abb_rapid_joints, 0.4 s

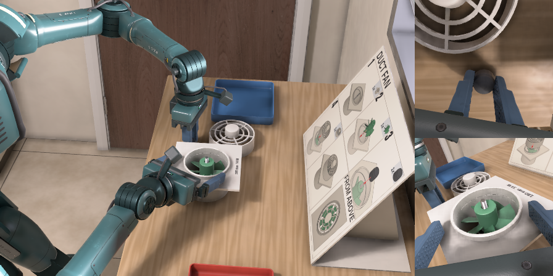R joints 44 33 -60 109 -135 28 10, 504 38 79, 52 81 -28, 84 -54 0, 110. L joints 78 44 -82 97 -99 90 33, 482 206 22, 1 0 -100, -33 -94 0, 25. Torso joints 370. Base. Camera 546 -974 941, -2 79 -61, 100 3 1
T_ROB_R: MoveAbsJ [44.2,33.2,-60.4,109.1,-135.1,28.4,10.0], vmax, fine, tool0;
T_ROB_R: g_MoveTo 110.0;
T_ROB_L: MoveAbsJ [78.2,44.1,-82.2,96.7,-98.6,90.2,32.8], vmax, fine, tool0;
T_ROB_L: g_MoveTo 25.2;
Set_torso [369.9];
Set_base [0.0,0.0,0.0];

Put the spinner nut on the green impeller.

T_ROB_R: MoveAbsJ [44.3,33.1,-61.4,108.1,-134.8,29.9,9.7], vmax, fine, tool0;
T_ROB_L: MoveAbsJ [84.1,42.5,-78.1,96.4,-93.9,98.1,57.8], vmax, fine, tool0;
T_ROB_L: g_MoveTo 0.1;
Set_base [-0.1,0.0,0.0];
